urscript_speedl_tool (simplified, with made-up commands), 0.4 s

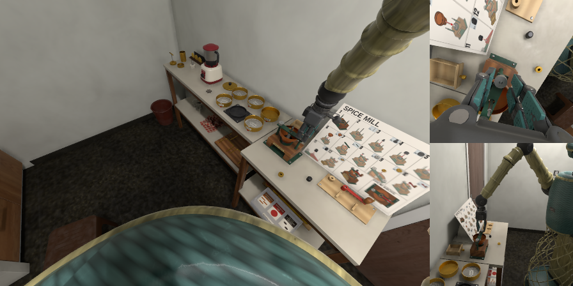R 415 556 518, -1 100 1, -75 0 -66, 35. Camera 730, 0 77 64, 100 0 0

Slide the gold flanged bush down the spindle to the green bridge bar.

speedl(in_tool([0.019, 0.098, -0.038, 0.00, 0.00, -0.66]), a=5)
rq_move(152)
